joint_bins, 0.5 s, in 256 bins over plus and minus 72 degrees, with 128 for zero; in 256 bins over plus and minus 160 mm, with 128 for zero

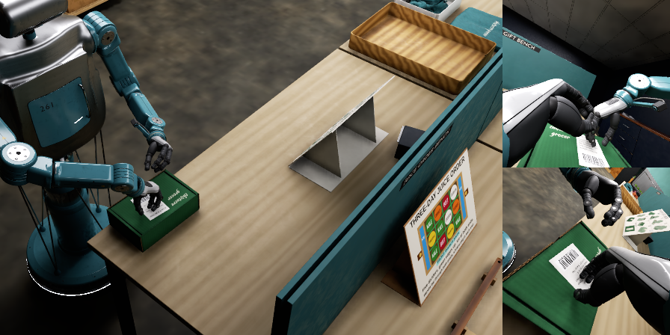R joints 84 10 -100 63 104 -51 -45, 516 11 896, 3 -14 -99, 0 99 -14, 23, tips 15 27 124, 21 65 125, 4 66 125. L joints -7 20 -14 110 131 -15 -52, 445 103 970, 40 -90 -16, -85 -29 -45, 16, tips 15 -31 124, 21 -62 125, 4 -63 125. Torso joints 348. Base. Camera 1511 -687 2300, -44 54 -71, 74 67 4

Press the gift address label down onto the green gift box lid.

131 127 124 137 122 128 141 69 128 128 128 127 129 128 128 128 128 125 150 143 134 142 124 139 43 128 128 128 128 128 128 128 128 128 128 128 128 128
